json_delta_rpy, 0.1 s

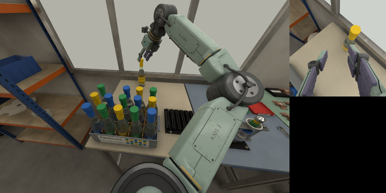R 836 82 285, 39 41 -82, 71 -70 -1, 46. Base. Head 6 42. Camera 239 9 506, 74 8 -67, 11 -99 0

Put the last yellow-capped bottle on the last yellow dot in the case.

{"arm": {"position": {"x": 21.8, "y": 5.9, "z": 0.0}, "rotation": {"roll": 0.2, "pitch": 0.1, "yaw": -3.8}}}
